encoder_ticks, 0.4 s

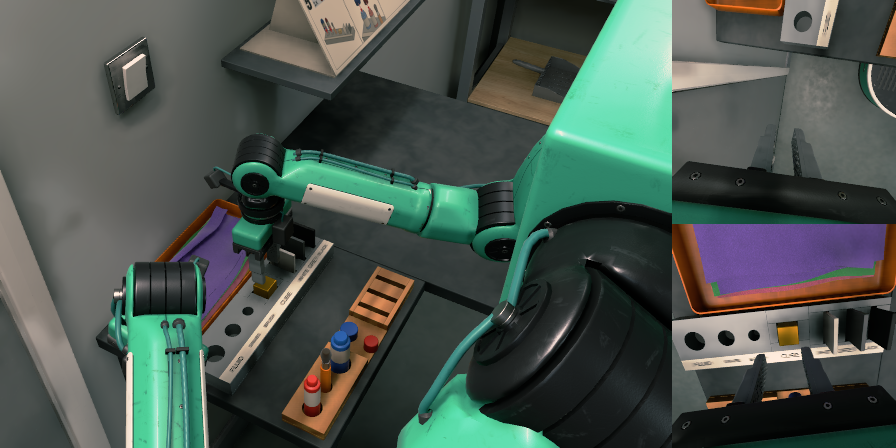R joints 20 4 -24 89 12 -106 20, 556 -118 100, 0 0 -100, 8 -100 0, 41. L joints 28 34 -47 111 33 -93 -40, 534 178 175, 26 -1 -96, -96 1 -26, 20. Torso joints 845. Base. Camera 102 526 947, 33 -64 -69, -88 -47 2
2276,2089,1774,3058,2181,847,2277,41,2372,2431,1508,3315,2419,987,1593,20,845,0,0,2048

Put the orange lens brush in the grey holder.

2270,2098,1749,3084,2195,835,2232,38,2372,2432,1508,3315,2418,987,1593,20,845,0,0,2048
